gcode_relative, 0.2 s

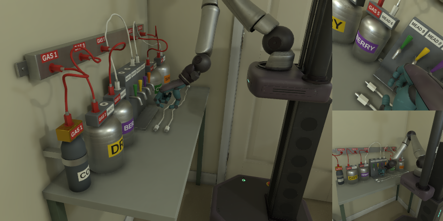R 477 169 85, 11 14 -98, 97 19 14, 10, tips 18 29 106, 17 65 108, 6 43 74, -10 40 66, -21 39 59. Base. Camera 250 1084 508, 22 -88 -41, -97 -24 0

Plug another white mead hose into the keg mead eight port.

G91 G1 X-3.9 Y7.0 Z-18.4 A4.4 B4.0 C-4.2 S9.9
